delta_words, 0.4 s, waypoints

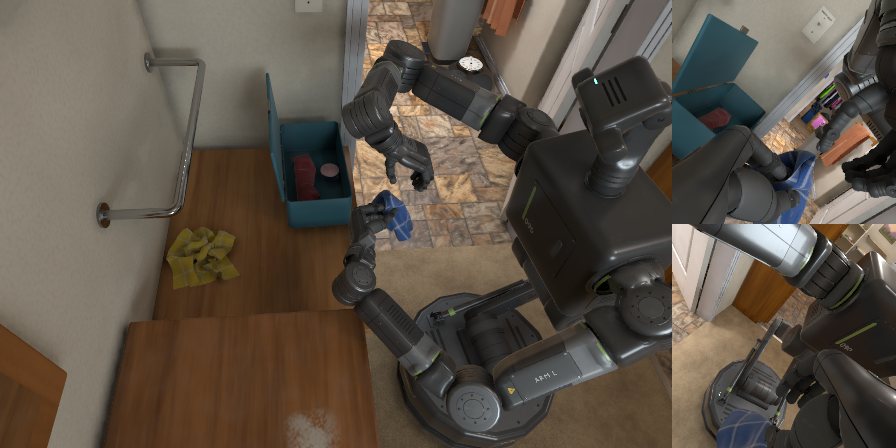R 176 719 672, 0 100 0, 99 0 11, 32, tips 15 23 124, 21 70 125, 4 71 125, -12 71 121, -28 72 109. L 147 779 631, 77 16 62, 63 0 -78, 0, tips 15 -36 125, 21 -50 125, 5 -50 126, -13 -47 121, -28 -49 109. Base. Camera 1021, 3 80 60, 100 -3 0

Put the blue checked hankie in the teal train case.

R right 1 up 4 away 1 close 1t500499500i500500500m500501500r500500500l500500500 L right 1 ccw 1t503469487i498517492m499509495r500500501l500499500 B500500500
